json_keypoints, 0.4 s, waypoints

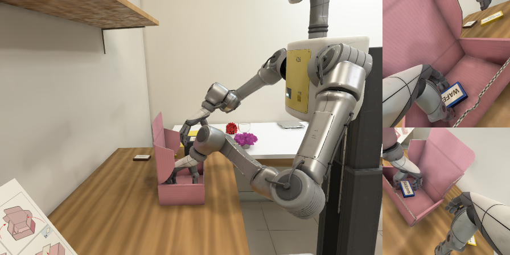R 499 -129 133, 0 0 -100, 97 26 0, 90, tips 10 -2 134, 25 104 135, 6 104 135, -11 104 131. L 558 88 21, 0 1 -100, -95 32 0, 54, tips 13 -15 134, 25 -86 136, 6 -86 136, -11 -86 131. Base. Camera 526 1009 489, -1 -97 -25, -100 2 -5
{"right": {"points": [498.8, -129.3, 252.5, 445.8, -143.1, 132.4, 552.1, -114.8, 132.6], "thumb": [10.0, -2.1, 133.5], "index": [24.8, 104.1, 135.1], "middle": [6.4, 104.3, 135.4], "ring": [-11.2, 104.4, 131.2]}, "left": {"points": [558.0, 86.6, 140.5, 522.6, 99.3, 20.7, 592.8, 76.0, 20.3], "thumb": [12.8, -15.5, 134.2], "index": [24.9, -85.6, 135.6], "middle": [6.5, -85.7, 135.6], "ring": [-11.4, -86.0, 131.4]}, "base": [0.0, 0.0, 0.000]}

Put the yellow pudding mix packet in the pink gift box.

{"right": {"points": [512.2, -146.6, 250.7, 458.8, -163.5, 130.7, 565.6, -129.0, 130.7], "thumb": [10.0, -4.1, 133.5], "index": [24.8, 106.1, 135.1], "middle": [6.4, 106.3, 135.4], "ring": [-11.2, 106.4, 131.2]}, "left": {"points": [557.2, 88.7, 160.8, 521.8, 101.4, 41.0, 592.0, 78.1, 40.6], "thumb": [12.7, -15.6, 134.2], "index": [24.9, -85.8, 135.6], "ring": [-11.4, -86.2, 131.4]}}
